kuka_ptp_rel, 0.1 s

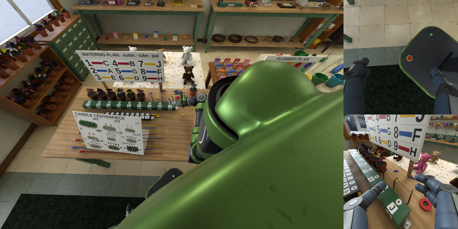R joints 52 0 103 72 -100 15, 535 -450 1008, 95 3 -31, 9 -98 16, 60, tips 0 -40 146, 12 38 146, -12 38 146. L joints 67 -13 54 1 -87 -40, 160 231 572, 30 -34 -89, -78 -62 -3, 126, tips 0 75 145, 12 -74 147, -12 -74 147. Torso joints 683. Base. Head -42 57. Camera 105 -56 1677, 39 -36 -85, -67 -75 0

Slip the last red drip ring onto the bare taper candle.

R: PTP_REL {A1 0.78, A2 2.72, A3 -5.37, A4 -0.38, A5 0.13, A6 -2.80}
R: GRIP(60.7)
